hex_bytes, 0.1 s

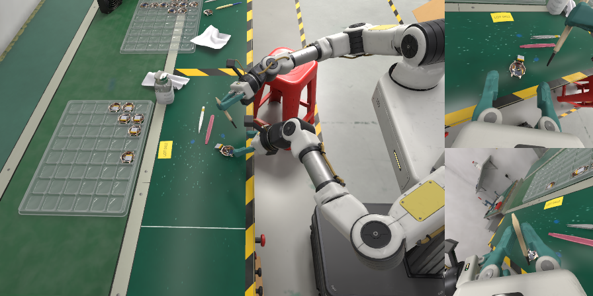R -30 729 767, -74 14 -65, -51 52 69, 7. L 30 782 663, -66 64 39, 51 0 86, 64. Camera 1608, -3 77 64, 100 4 0

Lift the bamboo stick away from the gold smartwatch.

done
